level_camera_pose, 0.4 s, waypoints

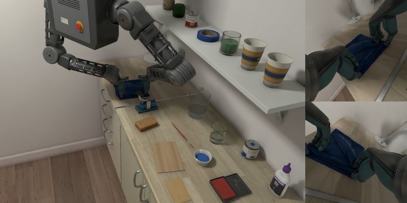R 5 927 1434, -3 100 -2, -24 1 97, 20, tips 15 29 124, 21 64 125, 4 65 125, -13 65 121. L -134 927 1391, 12 99 -3, -8 -2 -100, 20, tips 15 -29 124, 21 -64 125, 4 -65 125, -13 -65 121. Base. Camera 958, 3 57 82, 100 -6 0
R501732609497600498476501597020t500500500i500500500m500500500r500500500 L467732598512599497492498400020t500500500i500500500m500500500r500500500 B500500500

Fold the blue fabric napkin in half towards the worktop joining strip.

R501724610496600498480502598020m500499500 L466723598512599496489498401021i500499500r500499500
